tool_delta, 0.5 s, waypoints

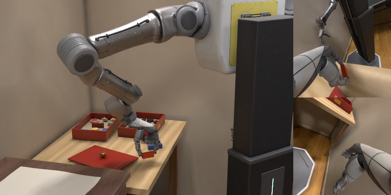R 454 753 1792, 11 99 -8, -76 13 63, 104, tips 9 -10 133, 25 112 135, 7 113 135, -11 113 131. L -7 661 1469, 5 99 -9, -91 1 -41, 28, tips 13 -18 134, 16 -77 136, 7 -48 74, -11 -43 66. Base. Camera 1519, -1 29 96, 100 2 0

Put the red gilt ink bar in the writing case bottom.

R500500500500500500500t500500500i500500500m500500500r500500500 L393449455500501460485t501487498i501512498m500500494r500499495 B500500500
